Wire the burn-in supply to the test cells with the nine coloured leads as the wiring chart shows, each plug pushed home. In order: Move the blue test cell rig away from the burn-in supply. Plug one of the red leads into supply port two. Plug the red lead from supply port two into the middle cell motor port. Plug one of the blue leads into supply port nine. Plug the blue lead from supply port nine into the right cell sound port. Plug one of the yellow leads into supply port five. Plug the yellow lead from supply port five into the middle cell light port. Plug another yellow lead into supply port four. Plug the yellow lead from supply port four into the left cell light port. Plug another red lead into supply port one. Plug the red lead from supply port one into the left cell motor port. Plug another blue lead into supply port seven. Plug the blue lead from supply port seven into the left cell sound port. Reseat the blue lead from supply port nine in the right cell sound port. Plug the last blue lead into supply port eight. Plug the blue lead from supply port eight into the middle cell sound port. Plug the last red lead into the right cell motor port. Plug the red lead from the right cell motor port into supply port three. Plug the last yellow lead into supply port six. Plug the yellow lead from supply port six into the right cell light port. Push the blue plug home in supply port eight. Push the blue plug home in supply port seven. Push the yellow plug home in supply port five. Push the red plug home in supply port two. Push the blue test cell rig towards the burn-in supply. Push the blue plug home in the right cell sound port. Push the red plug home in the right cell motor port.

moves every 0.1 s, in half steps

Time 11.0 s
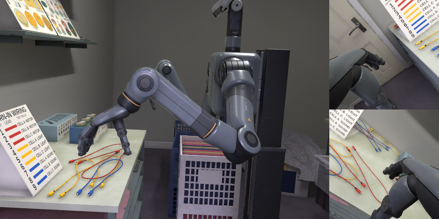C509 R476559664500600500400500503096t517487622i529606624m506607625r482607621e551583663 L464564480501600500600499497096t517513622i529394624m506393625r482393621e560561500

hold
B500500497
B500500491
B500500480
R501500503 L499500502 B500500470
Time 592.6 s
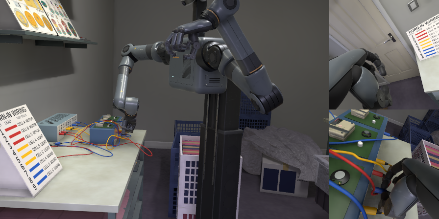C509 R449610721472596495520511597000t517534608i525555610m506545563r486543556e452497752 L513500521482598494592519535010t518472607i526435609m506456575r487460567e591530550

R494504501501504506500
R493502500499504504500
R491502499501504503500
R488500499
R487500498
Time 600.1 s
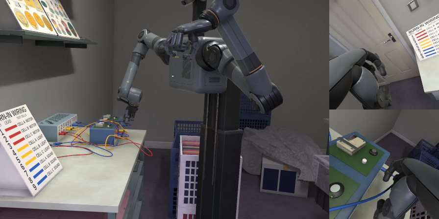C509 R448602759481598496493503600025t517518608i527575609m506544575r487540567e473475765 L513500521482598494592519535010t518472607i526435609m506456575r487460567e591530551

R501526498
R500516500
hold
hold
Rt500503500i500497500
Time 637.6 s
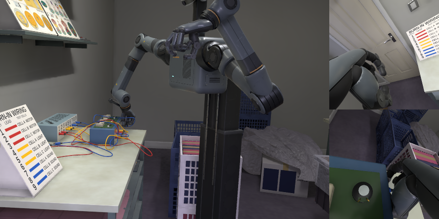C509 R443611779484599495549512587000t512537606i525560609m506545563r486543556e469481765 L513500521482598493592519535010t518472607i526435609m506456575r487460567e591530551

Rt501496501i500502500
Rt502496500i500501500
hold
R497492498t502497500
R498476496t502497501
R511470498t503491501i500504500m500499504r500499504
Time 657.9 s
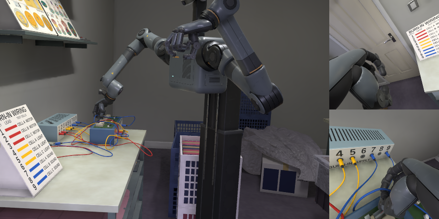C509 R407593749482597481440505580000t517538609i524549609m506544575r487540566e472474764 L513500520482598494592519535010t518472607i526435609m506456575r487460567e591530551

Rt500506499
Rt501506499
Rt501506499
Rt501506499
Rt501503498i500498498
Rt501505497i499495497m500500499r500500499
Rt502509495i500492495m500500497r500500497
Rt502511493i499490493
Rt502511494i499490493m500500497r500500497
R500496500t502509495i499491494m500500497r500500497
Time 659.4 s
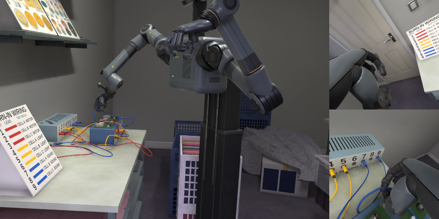C509 R407582754480597484453505588000t516542608i524550609m506544566r487540559e478466764 L513500520482598494592519535010t518472607i526435609m506456575r487460567e591530551

R505480559500532500500i500494496m500500497
R507488568500534500500t503506497m500501498r500501499e515494503
R509492569500534500500i500493496r500501499
R510492567500534500500t503507496m500501499
R510494570500534500500r500501499
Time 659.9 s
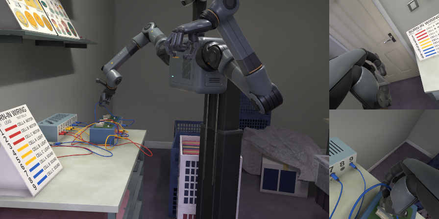C509 R409579771476597490480505598000t516542608i524549609m506545564r487542557e481465765 L513500521482598493592519535010t518472607i526435609m506456575r487460567e591530550

R510498567500534500500t503508496i500492495r500501499
R508504566500536500500t503508496
R508508566500536500500
R508512566501534498500t503509495i499492494
R508518566501534498500i499491494
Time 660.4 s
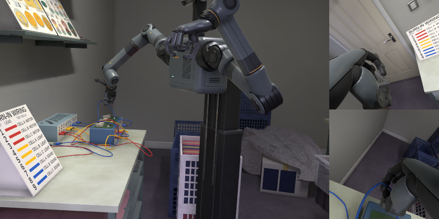C509 R411580790474597499513505599000t515542607i524549609m506545563r486543556e478468765 L513500520482598494592519535010t518472607i526435609m506456575r487460567e591531550

R509522564500534500500
R509526564502534501500
R509528564502534501500t504509495
R509528562500534500500
R507526558500532500500
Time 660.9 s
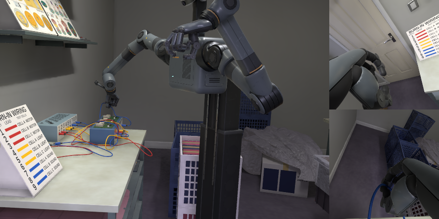C509 R413587808475597507544505589000t515542607i524548609m506545563r486543556e472477765 L513500520482598494592519535010t518472607i526435609m506456575r487460567e591531550

R506522548500526500500
R505516532500518500500
hold
R502500504502502501500
hold
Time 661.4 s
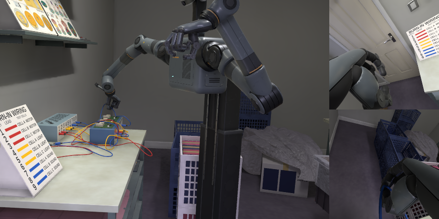C509 R414591816476597511557505582000t515542607i524548609m506545563r486543556e469483765 L513500521482598494592519535010t518472607i526435609m506456575r487460567e591531550

hold
hold
hold
R498500499
R498500499
hold
L500500500
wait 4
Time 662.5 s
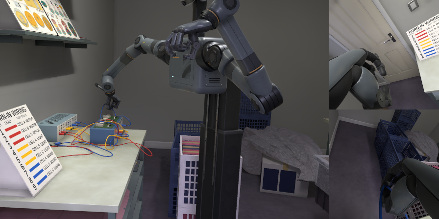C509 R414591815476597511557505582000t515542607i524548609m506545563r486543556e468483765 L513500521482598493592519535010t518472607i526435609m506456575r487460567e591530550

hold
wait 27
R514502512500508500500
R526502525500516500500
R535504534500522500500
R540504537498524499500
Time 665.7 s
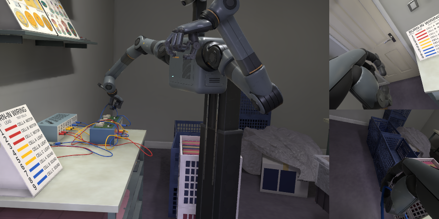C509 R420592821478597514567505574000t515542607i524548609m506545563r486543556e469484765 L513500520482598494592519535010t518472607i526435609m506456575r487460567e591530550

R542506538498526499500
R541510535500526500500
R533520530500524500500
R527528524500520500500
R521534519500518500500
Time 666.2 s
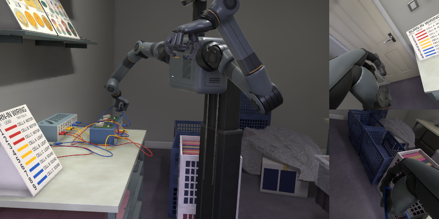C509 R429597830482597518582505557000t515542607i524548609m506545563r486543556e468490765 L513500520482598494592519535010t518472607i526435609m506456575r487460567e591530550

R515538513500516500500
R512540511500514500500e490544490
R510534510502512501500
R504520505
hold
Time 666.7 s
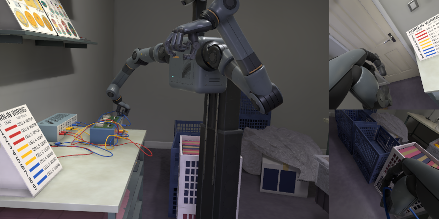C509 R432605832483597520587505549000t515542607i524548609m506545563r486543556e466501764 L513500521482598493592519535010t518472607i526435609m506456575r487460567e591530551

hold
hold
hold
hold
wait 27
R508516498
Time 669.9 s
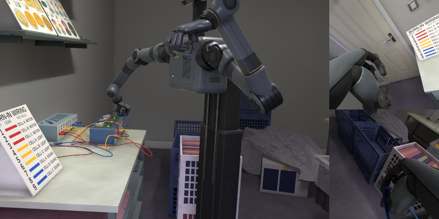C509 R432605832483597520587505549000t515542607i524548609m506545563r486543556e466501764 L513500521482598494592519535010t518472607i526435609m506456575r487460567e591530551

R515530496
R517538492
R516536494
R518538495
R518536495
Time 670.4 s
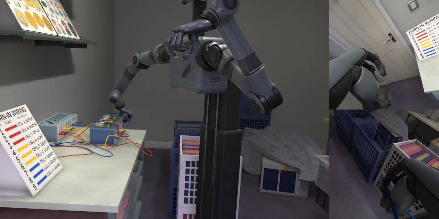C509 R437616831483597520587505549000t515542607i524548609m506545563r486543556e467507764 L513500521482598494592519535010t518472607i526435609m506456575r487460567e591530551

R517538492
R515532496
R509518497
hold
hold
R500500500
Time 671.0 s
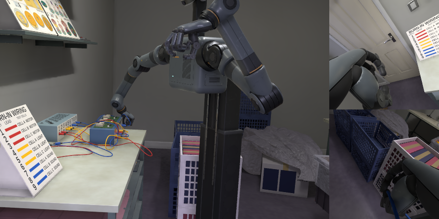C509 R439621830483597520587505549000t515542607i524548609m506545563r486543556e467511763 L513500520482598494592519535010t518472607i526435609m506456575r487460567e591530551

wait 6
Rt504505497i500495496m500500501r500500501
Rt503493500i501509499m500499505r500499505
Rt501481501i502521501m500500506
Rt500479500i502524501m500498508r500497507
Rt501484500i502519501m500500507r500498507
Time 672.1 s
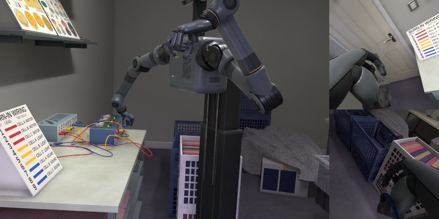C509 R439621830483597520587505549011t516528608i526566609m506544569r487541562e467512763 L513500521482598493592519535010t518472607i526435609m506456575r487460567e591530551

Rt501488501i501509500r500499505
Rt501492500m500501503
hold
R499490497t500497499
R498474492
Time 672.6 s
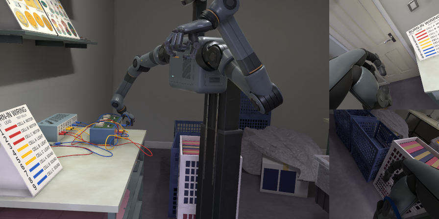C509 R439620830483597520587505549028t517516608i527575609m506544575r487540567e467511763 L513500521482598493592519535010t518472607i526435609m506456575r487460567e591530551

R496464488
R496462488
R495458489498498499500t500500499
R494450491498494499500t500501500
R493436493500488500500
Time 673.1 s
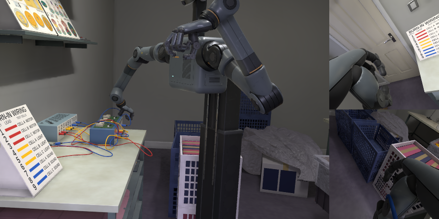C509 R438609827483597519586505551027t518516607i527575609m506544575r487540567e467497765 L513500521482598493592519535010t518472607i526435609m506456575r487460567e591530551

R493422493500484500500t500501500
R491424492498486499500t500501500
R493436493498488499500
R495458497500492500500
hold
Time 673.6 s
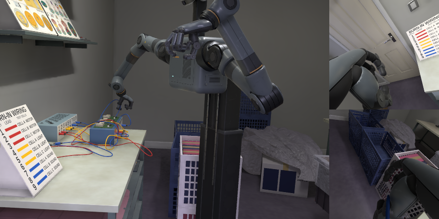C509 R436591825481597517579505561026t518517608i527575609m506544575r487540567e472480766 L513500520482598494592519535010t518472607i526435609m506456575r487460567e591530551

Rt499501500
R500502500
hold
hold
Rt500494503i500506503
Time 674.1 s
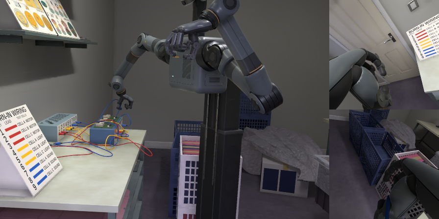C509 R436591825481597517579505561025t517518608i527575609m506544575r487540567e472480766 L513500520482598494592519535010t518472607i526435609m506456575r487460567e591530551

Rt500486511i501511510
Rt500480515i501515515
Rt501479512i501514512
Rt502484505i501512506
Rt501494501
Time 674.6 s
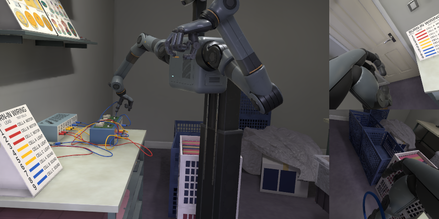C509 R436591825481597517579505561062t518492623i528596625m506544575r487540567e472480766 L513500521482598493592519535010t518472607i526435609m506456575r487460567e591530551

Rt499501500
hold
R500498500496500502500t499502500
R501492498491500506500
R501488498486500510500
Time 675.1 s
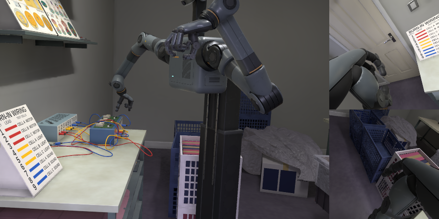C509 R436590824478597513579510561060t517494623i528598625m506544575r487540567e473478766 L513500521482598493592519535010t518472607i526435609m506456575r487460567e591530551

R504484498482500512500
R505482496480498515500
R503480495479498517500
R502482497481500514500
R499488497486500510500
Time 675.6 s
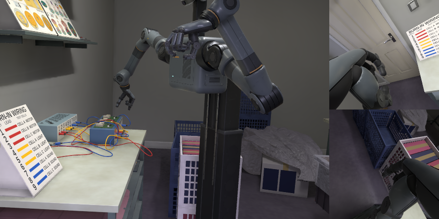C509 R436586823465594496576530557060t517494623i528598625m506544575r487540567e478471766 L513500520482598494592519535010t518472607i526435609m506456575r487460567e591530551

R499494497491500506500
hold
hold
hold
R491482477508492498500t500506500i500495500
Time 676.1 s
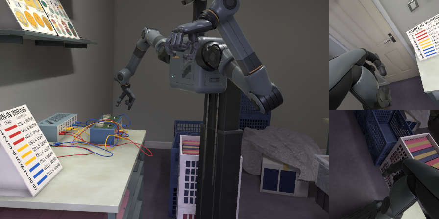C509 R436585822464593494575533557060t517495623i528598625m506544575r487540567e478470766 L513500521482598493592519535010t518472607i526435609m506456575r487460567e591530551

R481464453517484497500t500510498i499490497
R471446429525478495500t500512493i499489495
R460436410529474493500t500512487i499489489 L502502497
R452436400531470494500t500512486i499488486e518462484
R451446394525472495500t500511490i499489489
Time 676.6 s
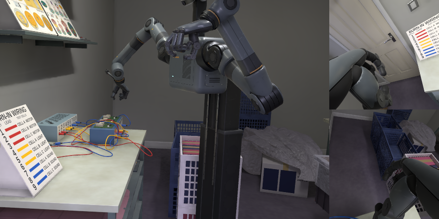C509 R426570799468594508559513579031t517514610i527578612m506544575r487540567e483458762 L513500520482598494592519535010t518472607i526435609m506456575r487460567e591531551

R449462390517476497500t500511495i499490494 L499498502
R449478387510478500500t500510498i499491498
R448490385504480501500t500505500i499495500
R449496383501480498500t500502500i499495500
R449498383498482499500i500496500
